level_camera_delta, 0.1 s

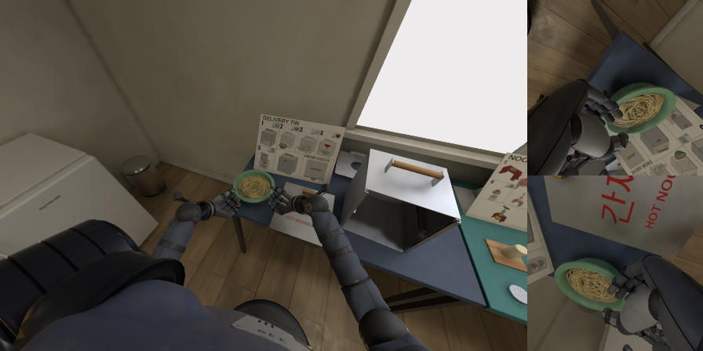R 46 590 432, -69 9 72, 6 100 -7, 20, tips 15 29 124, 21 64 125, 4 65 125, -12 65 121, -28 67 109. L -126 591 420, 59 9 80, 5 -100 7, 21, tips 15 -29 124, 21 -65 126, 4 -65 125, -12 -66 122, -28 -67 109. Base. Head 25 48. Camera 734, 0 75 66, 100 0 0

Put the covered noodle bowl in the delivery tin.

R498516502500500500501t500500500i500500500m500500500r500500500l500501500 L503517502500500500501t500500500i500499500m500500499r500500500l500500500 B500500500 E500500
